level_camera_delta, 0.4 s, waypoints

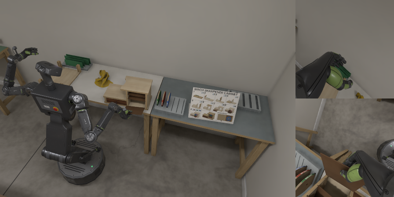R -133 1386 1176, 59 40 70, 7 84 -54, 0, tips 16 38 124, 22 51 126, 5 50 124, -12 47 121, -27 48 108. L -1040 1068 1655, 85 26 46, 48 2 -88, 60, tips 15 -10 124, 21 -85 126, 4 -84 126, -13 -85 122, -28 -87 109. Base. Camera 1528, 1 71 70, 100 -1 0

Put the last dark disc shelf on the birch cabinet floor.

R508500536499501502500t500533483i497481491m500495497r501496498l500500500 L500500500500500500501t500500500m500499500r500500500l500500500 B500500500
